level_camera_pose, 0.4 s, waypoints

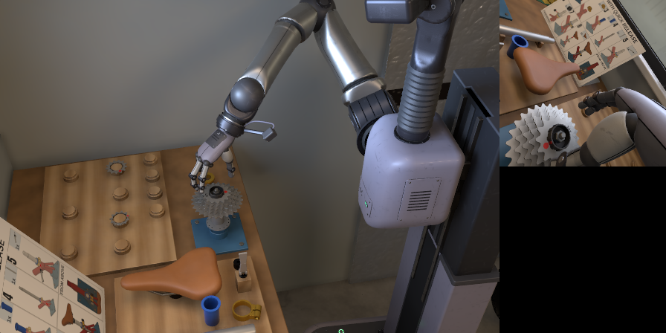R -80 864 951, 0 100 -5, -81 -3 -59, 71, tips 13 -3 105, 20 80 106, 5 81 105, -8 34 55. Base. Camera 1044, 0 65 76, 100 1 0
R480716488500600495419497441071t500500500i500500500m500500500r500500500 B500500500

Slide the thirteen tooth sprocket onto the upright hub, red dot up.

R480714488500600495419497441069
